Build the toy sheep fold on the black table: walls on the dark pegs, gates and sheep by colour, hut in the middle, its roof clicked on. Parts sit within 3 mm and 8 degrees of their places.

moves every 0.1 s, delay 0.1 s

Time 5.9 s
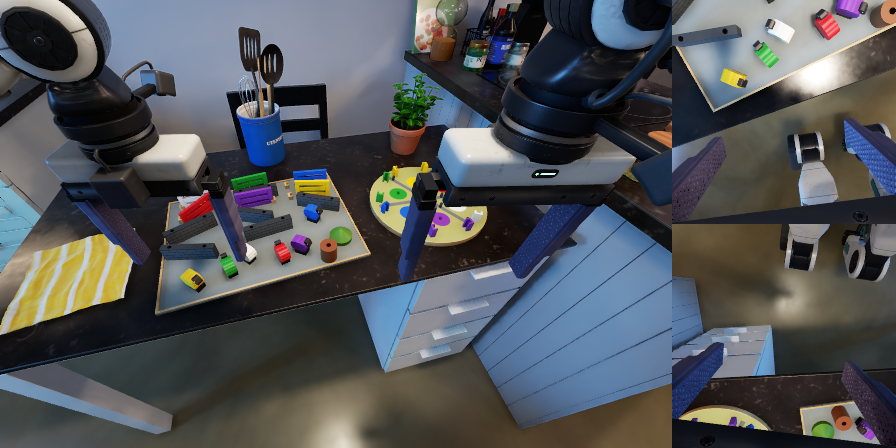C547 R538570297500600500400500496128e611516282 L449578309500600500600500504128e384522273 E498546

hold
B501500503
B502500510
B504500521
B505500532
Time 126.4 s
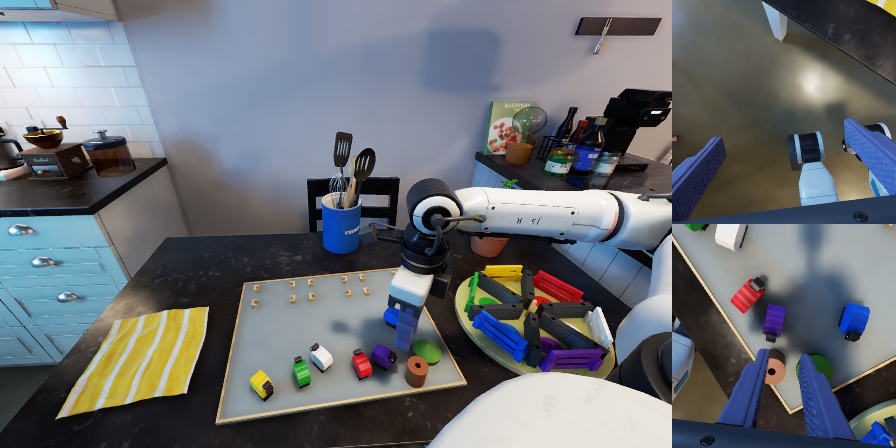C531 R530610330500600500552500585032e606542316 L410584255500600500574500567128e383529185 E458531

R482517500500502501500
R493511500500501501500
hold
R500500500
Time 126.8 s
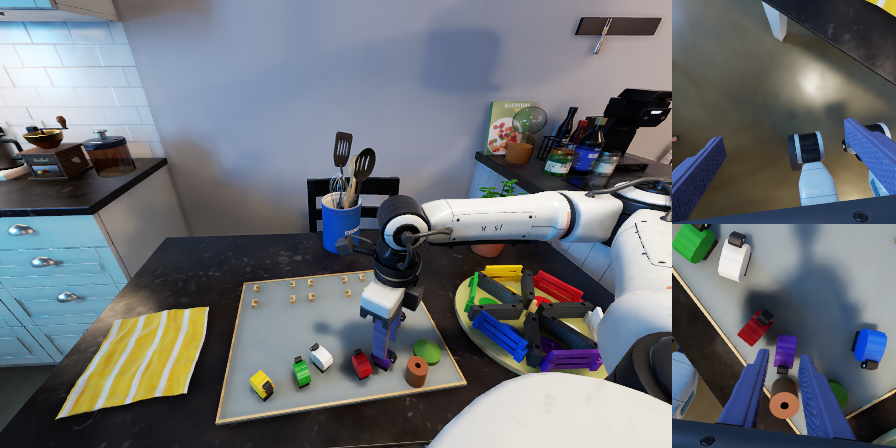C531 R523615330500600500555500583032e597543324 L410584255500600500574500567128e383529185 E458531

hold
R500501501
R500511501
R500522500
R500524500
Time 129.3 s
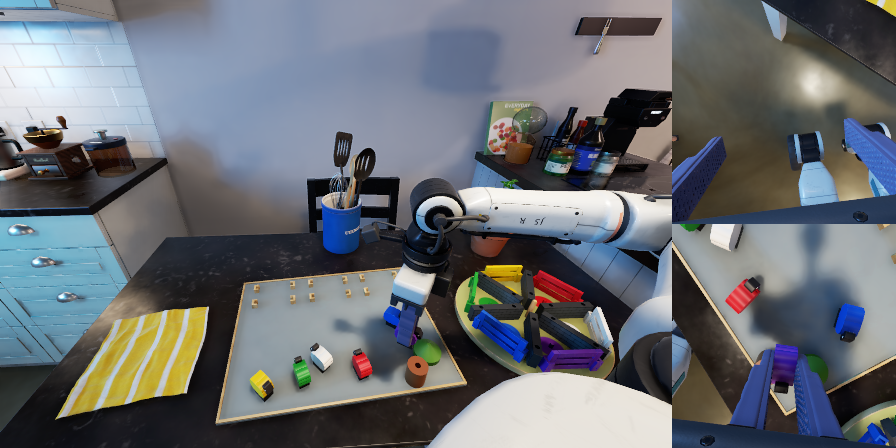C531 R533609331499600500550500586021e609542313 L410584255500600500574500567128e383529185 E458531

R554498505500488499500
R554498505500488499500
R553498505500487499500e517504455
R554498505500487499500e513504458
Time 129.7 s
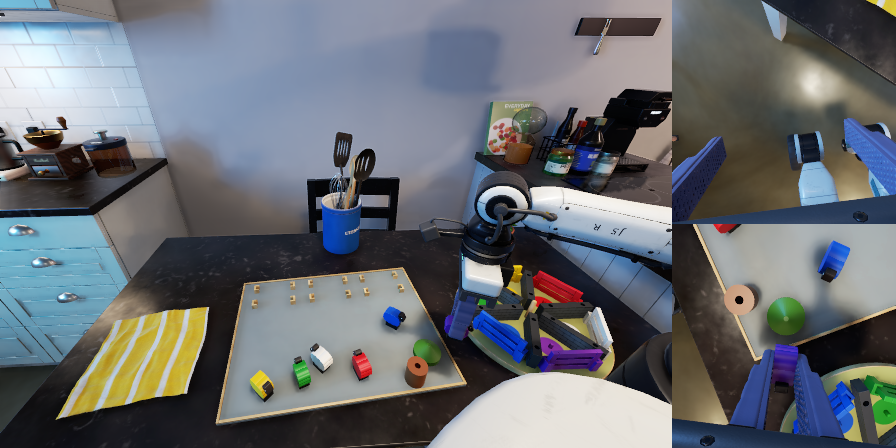C531 R559607334499600500534501594021e621543291 L410584255500600500574500567128e383529185 E458531

R554498505500487499500e509504462
R554497505500487499500e506503467
R553497505500488499500e504499473
R553499505500488499500e502499479
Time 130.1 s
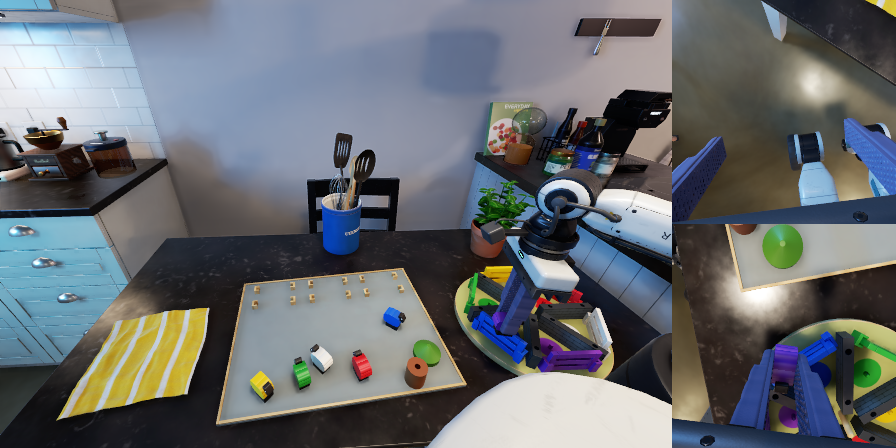C531 R583607336499600500515500599021e625546274 L410585255500600500574500567128e383529185 E458531

R551501505500489499500e501502483
R547506505500491500500
R536517503500494500500
R524526502501497499500
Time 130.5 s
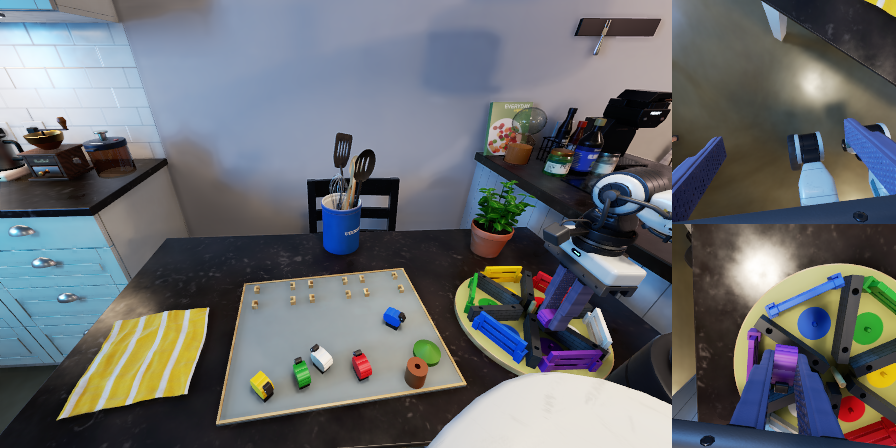C531 R605608338499600499499501600021e626546266 L410585255500600500574500567128e383529185 E458531

R511528501501498499500
R503525501e500506499
R499515501e500505500
Re500502500
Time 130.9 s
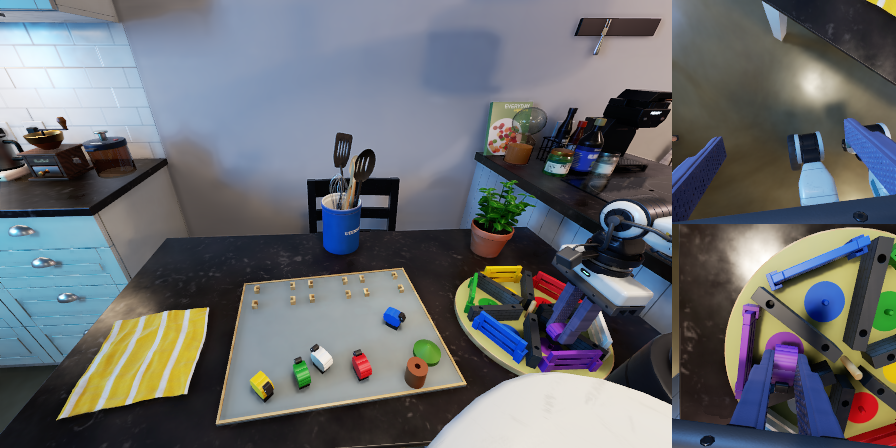C531 R612618339500600500496500600021e626547265 L410584255500600500574500567128e383529185 E458531

hold
hold
R500502500
R500503500
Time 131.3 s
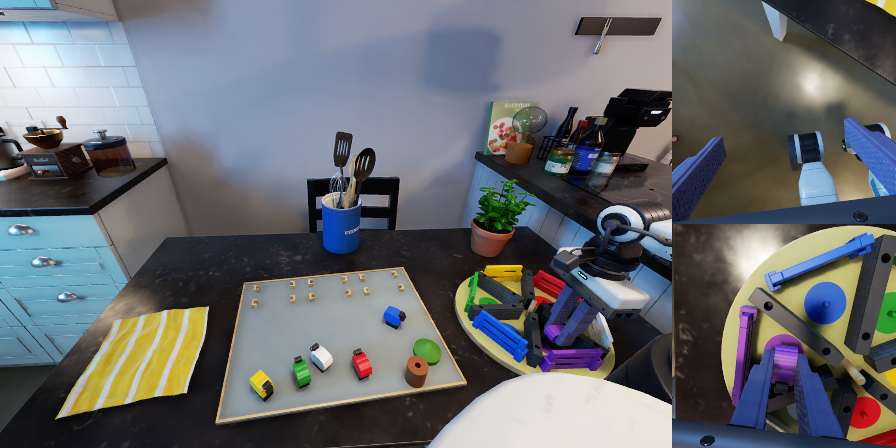C531 R611619339500600500496500600021e626547265 L410584255500600500574500567128e383529185 E458531

R500505500
R500507500
R500508500
R500508500
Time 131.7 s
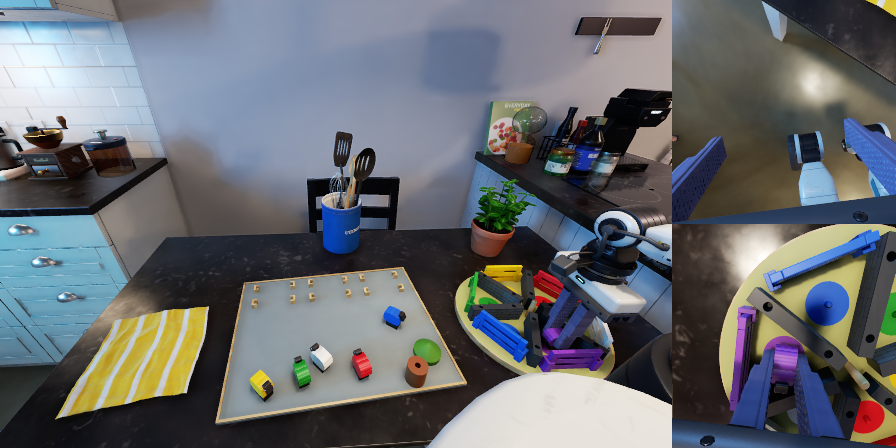C531 R611622339500600500496500600021e626547265 L410584255500600500574500567128e383529185 E458531

R500505500
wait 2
R500502500500500500510
R500501500
R500500500
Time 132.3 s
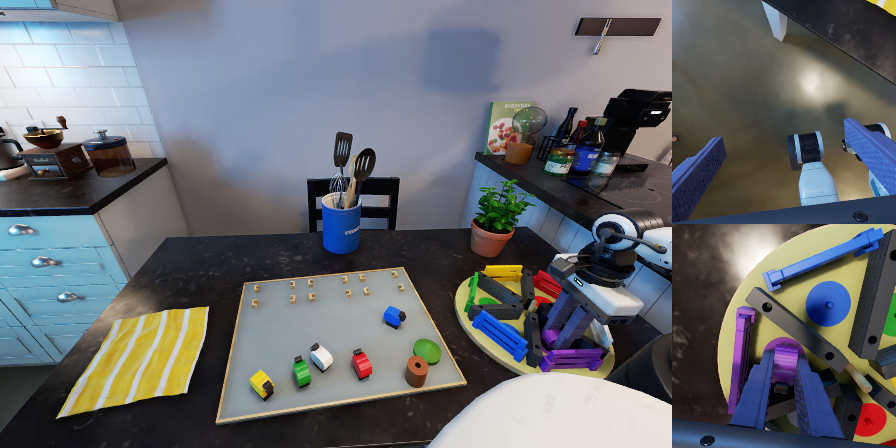C531 R611623339500600500496500600021e626547266 L410584255500600500574500567128e383529185 E458531

hold
hold
hold
hold
R500486500e500499499
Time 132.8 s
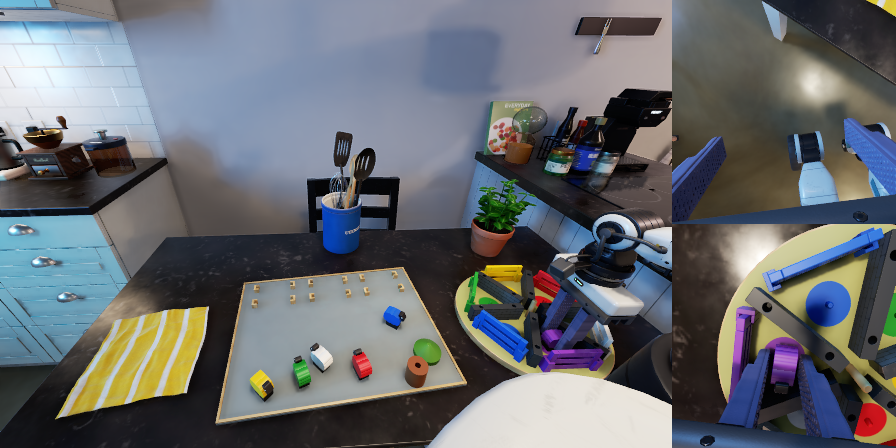C531 R611623339500600500496500600031e626547265 L410584255500600500574500567128e383529185 E458531

R498472500e500498499
R489470499500503500500e500496502
R477474497499506500500e500496505
R463482495499508500500e500498508
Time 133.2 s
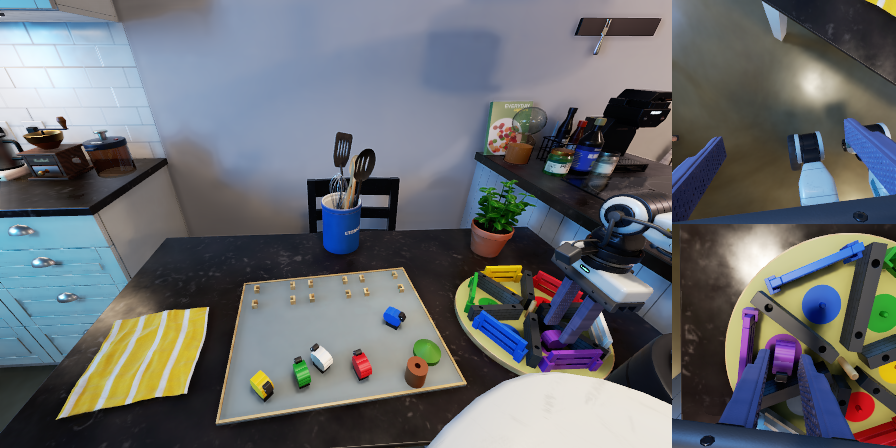C531 R609614339500600500498500600031e626547265 L410584255500600500574500567128e383529185 E458531

R453490494500511500500e500497511
R448496493500513500500e499500516
R445499493500514500500e498499523
R445501493500515500500e497498528
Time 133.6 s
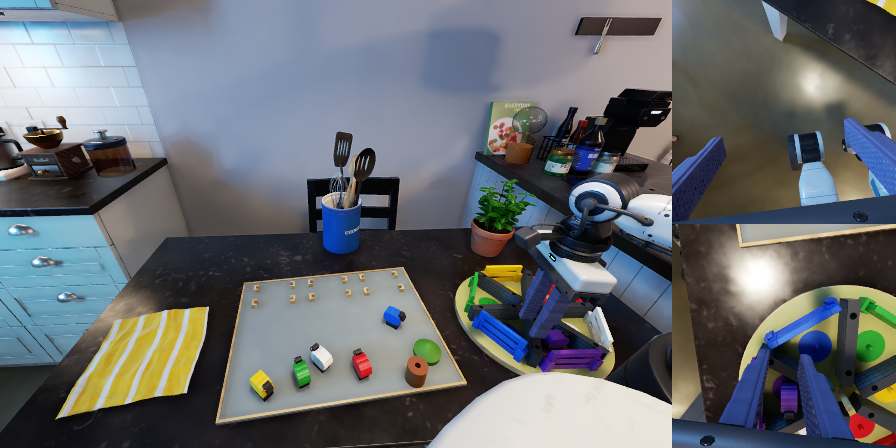C531 R590609336500600500513500599031e626546270 L410584255500600500574500567128e383529185 E458531

R445500493500515501500e494501533
R445499493500516501500
R446500493500516501500
R446500493500516501500
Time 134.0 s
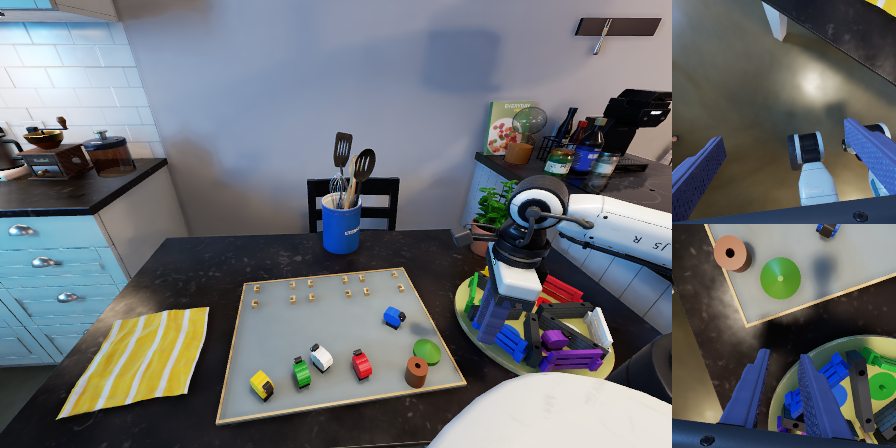C531 R566609333501600500535499594031e623545285 L410584255500600500574500567128e383529185 E458531

R445500493500516501500
R445500493500516501500
R445500493500517501500
R445499493500517501500
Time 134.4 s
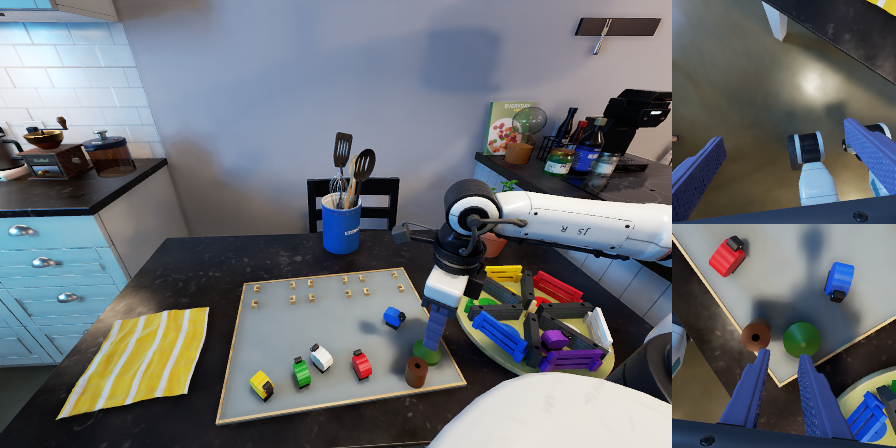C531 R542609329501600500556499583031e613543307 L410584255500600500574500567128e383529185 E458531

R445499493500516501500
R445500494500515501500
R445500493500515501500e446495535
R445499493500515501500e446492530
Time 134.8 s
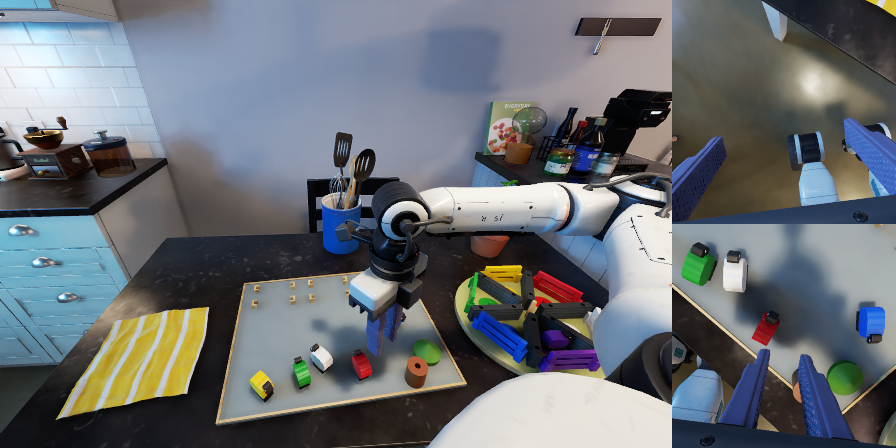C531 R518609326501600500574499567031e592542328 L410584255500600500574500567128e383529185 E458531

R446500494500514501500
R449505494500513501500
R454509494500511501500
R467514495500507501500
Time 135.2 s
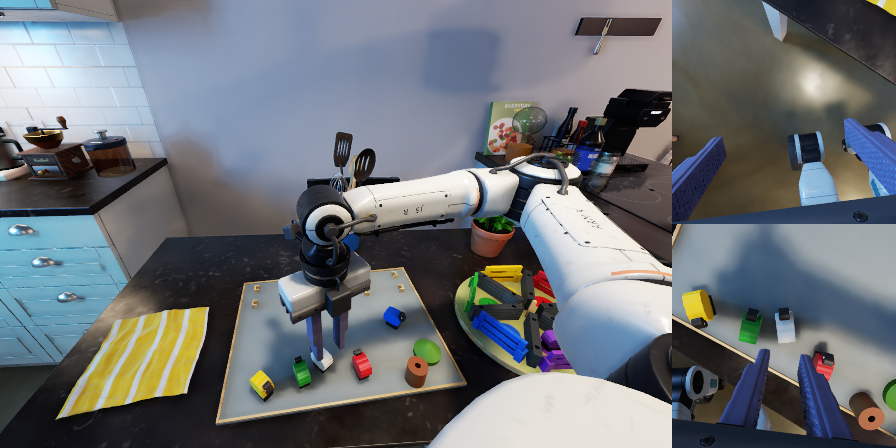C531 R497609324501600500586499551031e567539339 L410584255500600500574500567128e383529185 E458531

R481517497500504501500
R492512499
hold
hold
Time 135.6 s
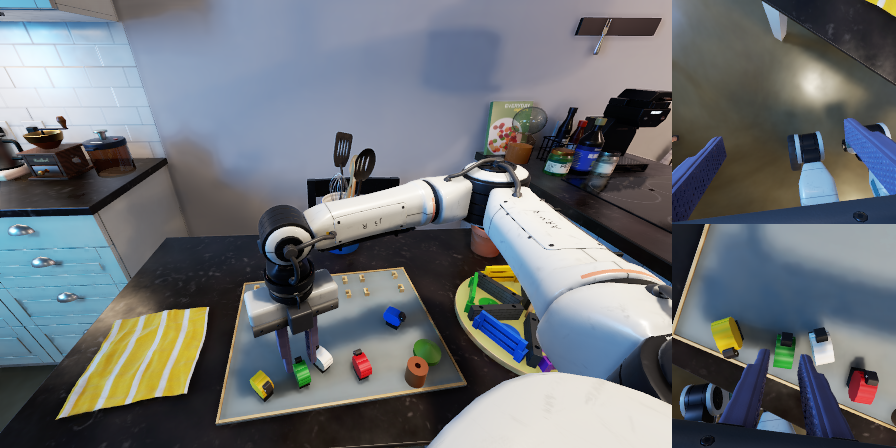C531 R484615322501600499590500543031e556542341 L410584255500600500574500567128e383529185 E458531

hold
R500512501
R500523501500499500500
R500524500
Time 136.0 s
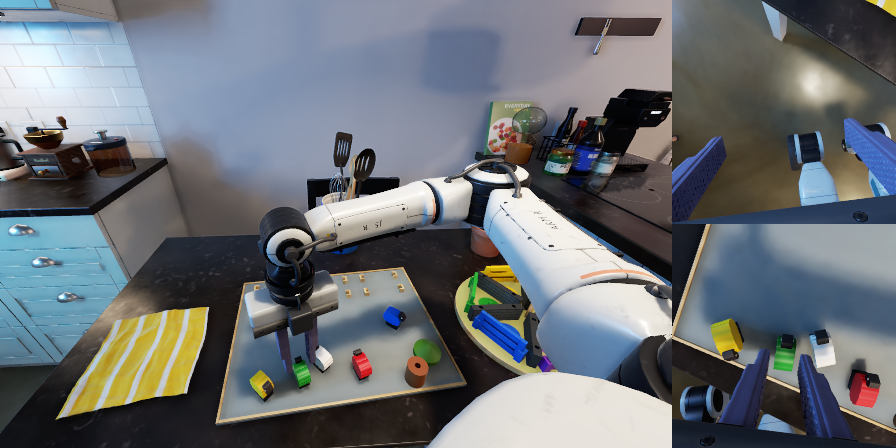C531 R484617322500600500590500543031e557543341 L410584255500600500574500567128e383529185 E458531

R500519500
R500511500
hold
hold
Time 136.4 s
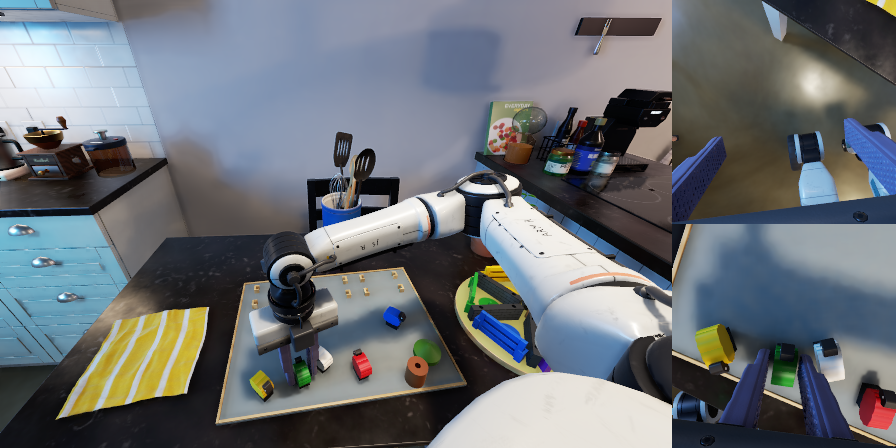C531 R484625322500600500590500543031e556546341 L410584255500600500574500567128e383529185 E458531

R500499500500500500469
hold
hold
hold
hold
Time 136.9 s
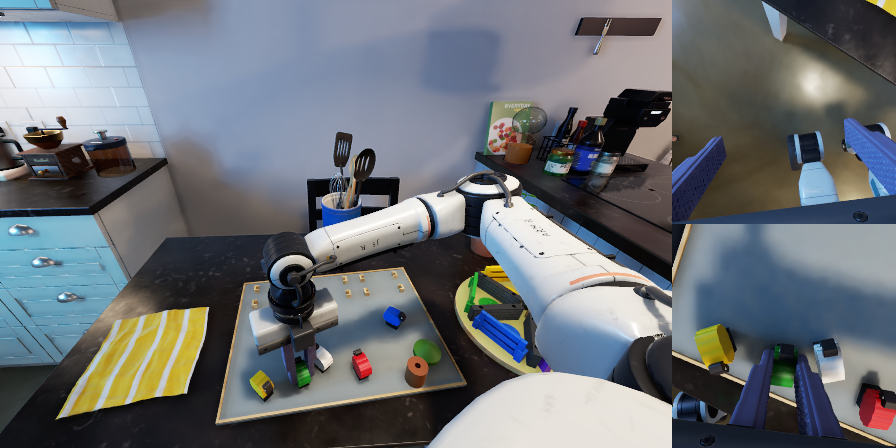C531 R484625322500600500590500543021e556546341 L410584255500600500574500567128e383529185 E458531

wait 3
R500487500
R501472500
R505465501500498500500e507482499 Le500500500
R510465504500494500500
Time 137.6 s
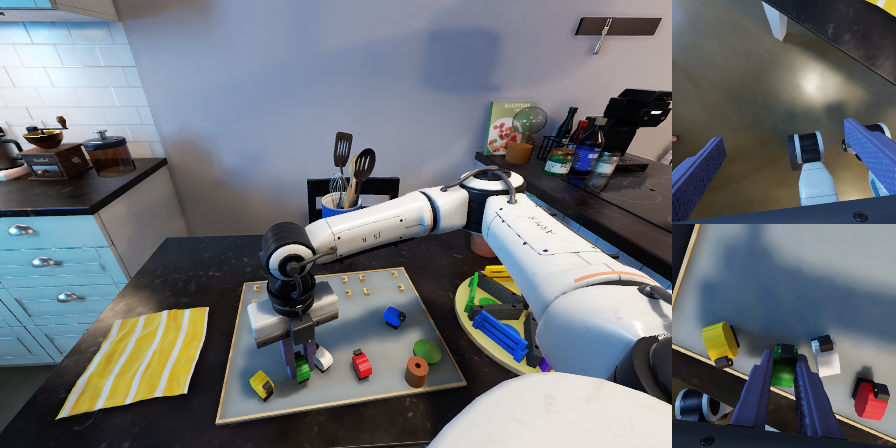C531 R484619322500600500590500543021e557544341 L410584255500600500574500567128e383529185 E458531

R522472509500488500500
R534483514500481499500
R543492517500476499500
R547496519500473499500
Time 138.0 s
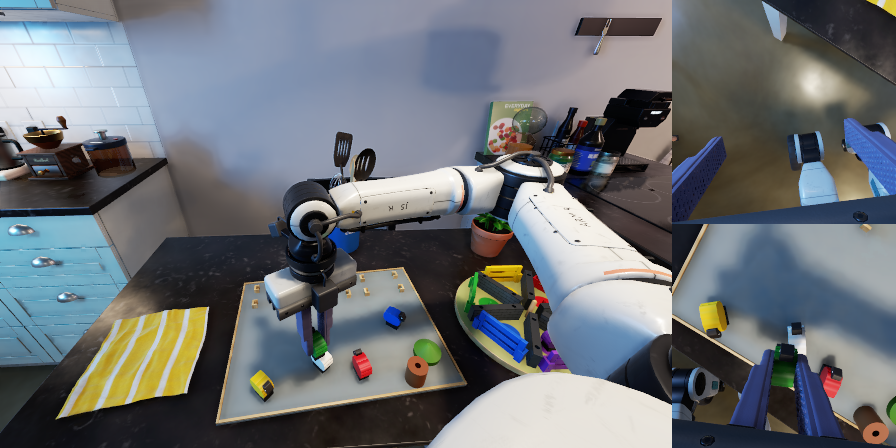C531 R494607326500600500581500559021e568539339 L410584255500600500574500567128e383529185 E458531

R548498520500472500500
R548500520500472500500
R549500520500471499500
R549499519500471499500
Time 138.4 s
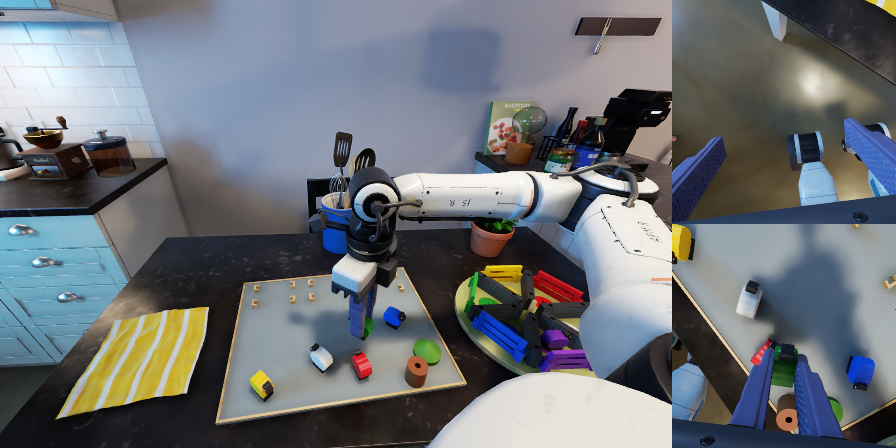C531 R514606334499600500550501586021e590541329 L410584255500600500574500567128e383529185 E458531

R549499519500471499500
R549500520501471499500
R548500520501471499500
R548499520500470499500
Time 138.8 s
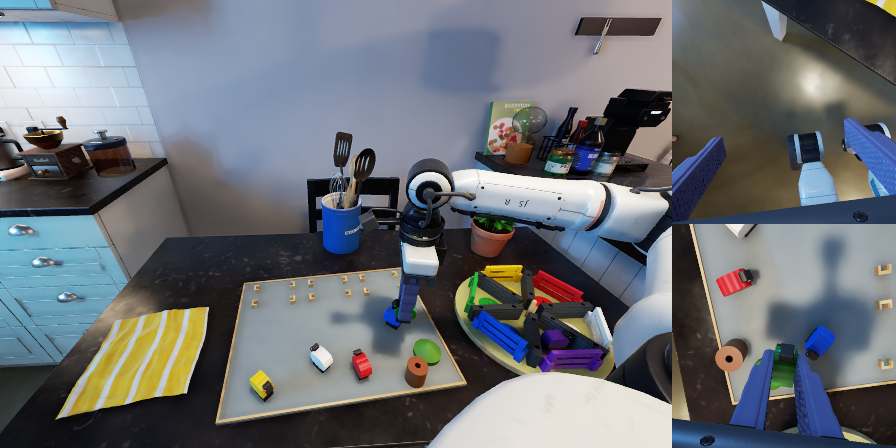C531 R536606343499600500509500600021e606542316 L410584255500600500574500567128e383529185 E458531

R548499520500470499500e518505475 Le500499500
R548499520500471499500e515506477
R548499520500471499500e512505480
R549500520500471499500
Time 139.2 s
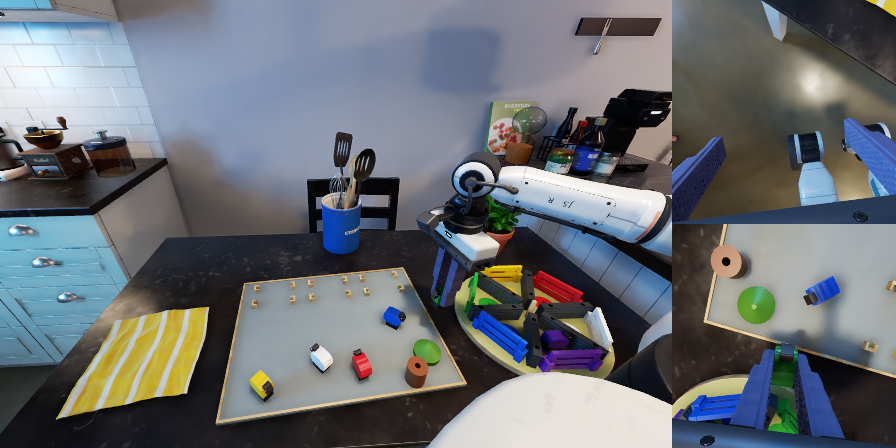C531 R555606351499600500470500596021e615544304 L410584255500600500574500567128e383529185 E458531

R549499520500471500500
R548500520500472500500
R546503519501473499500
R542508517501475499500e502502495
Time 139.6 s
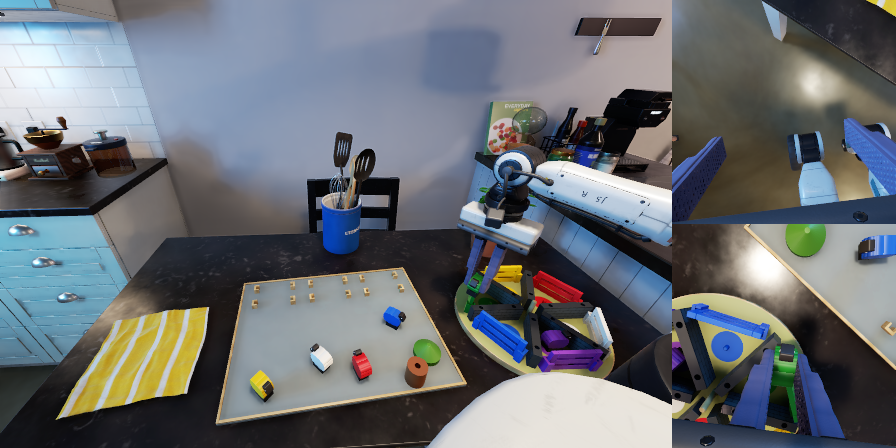C531 R579606361499600499430500571021e618544298 L410584255500600500574500567128e383529185 E458531

R532518513501481499500
R520526509501488499500
R509527505500494499500
R502524502
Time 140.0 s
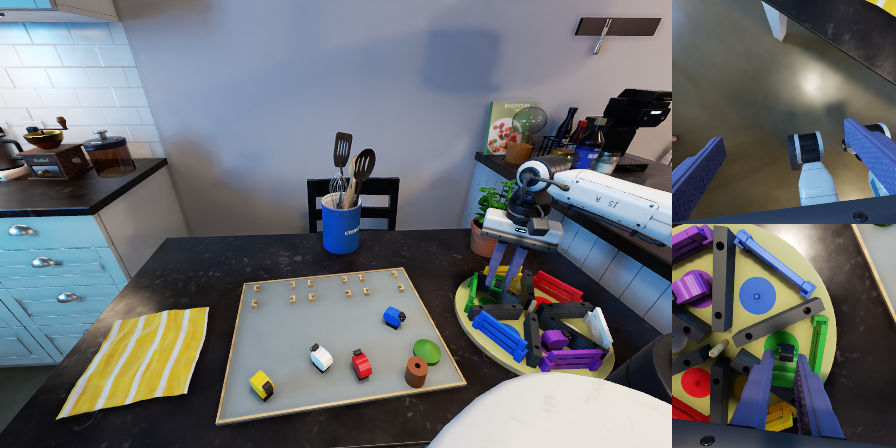C531 R592611366500600500413500550021e619544296 L410584255500600500574500567128e383529185 E458531

R499514500
R500504499501500500500
hold
hold
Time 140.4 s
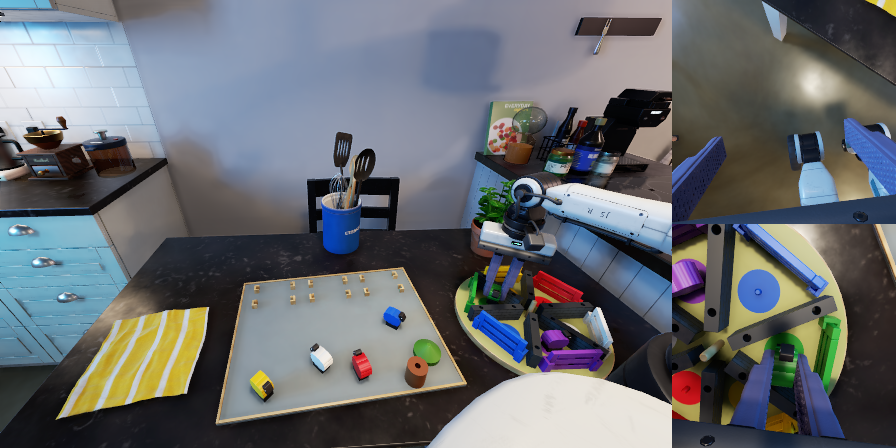C531 R594620367500600500411500547021e619544297 L410584255500600500574500567128e383529185 E458531

R499502501
R499504501
R500506500
R500507500
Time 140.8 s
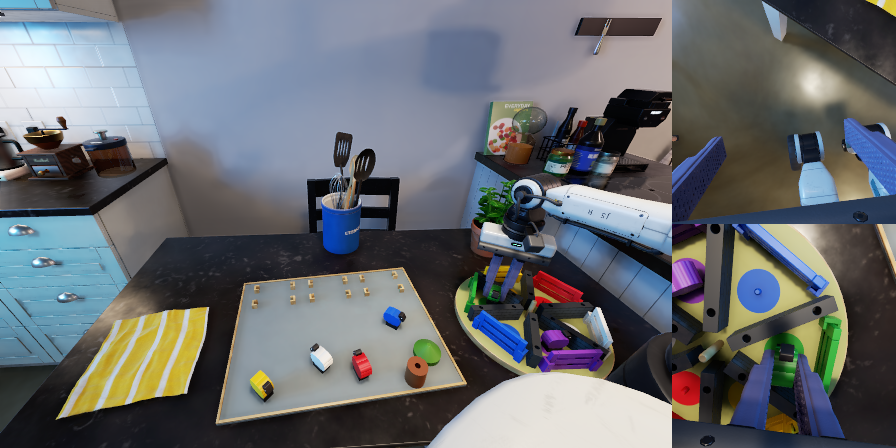C531 R594620367500600500411500547021e619544297 L410584255500600500574500567128e383529185 E458531

R500508500
R500508500
R500505500
hold
